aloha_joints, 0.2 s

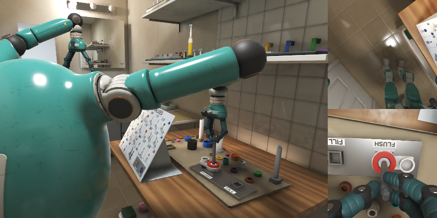R joints 31 110 -33 107 106 -74 -35, 339 -506 171, -1 -1 -100, 66 75 -1, 2, tips 0 -10 145, 12 9 147, -12 9 146. L joints 116 56 -66 71 -72 115 -43, 492 193 442, 0 0 -100, 0 -100 0, 126, tips 0 75 145, 12 -74 147, -12 -74 147. Torso joints 480. Base. Camera -497 -448 463, 96 18 -21, 19 -98 1
[2.026, 0.971, -1.154, 1.239, -1.260, 2.015, -0.753, 1.00, 0.000, 0.075, 0.145, 0.012, -0.074, 0.147, -0.012, -0.074, 0.147, 0.534, 1.926, -0.584, 1.868, 1.848, -1.297, -0.603, 0.01, 0.000, -0.010, 0.145, 0.012, 0.009, 0.147, -0.012, 0.009, 0.146, 0.480, 0.000, 0.000, 0.000]

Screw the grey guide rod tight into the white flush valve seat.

[2.026, 0.972, -1.154, 1.239, -1.260, 2.015, -0.753, 1.00, 0.000, 0.075, 0.145, 0.012, -0.074, 0.147, -0.012, -0.074, 0.147, 0.527, 1.932, -0.580, 1.878, 1.847, -1.286, -0.169, 0.00, 0.000, 0.000, 0.141, 0.012, 0.001, 0.144, -0.012, 0.002, 0.144, 0.480, 0.000, 0.000, 0.000]
